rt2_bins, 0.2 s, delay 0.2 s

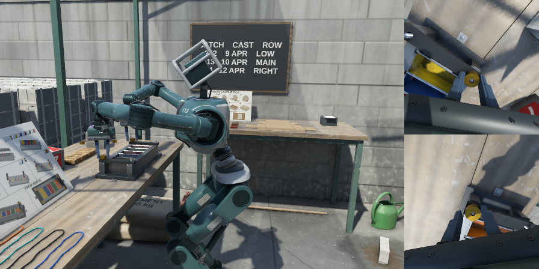R 386 -175 97, -1 -1 -100, -96 -26 1, 37. L 486 142 96, -1 0 -100, 99 11 0, 28. Base. Camera 256 1485 475, -15 -97 -21, -99 15 2

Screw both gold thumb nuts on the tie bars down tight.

0 128 127 128 130 129 212 169 128 128 128 128 128 128 204 128 128 128
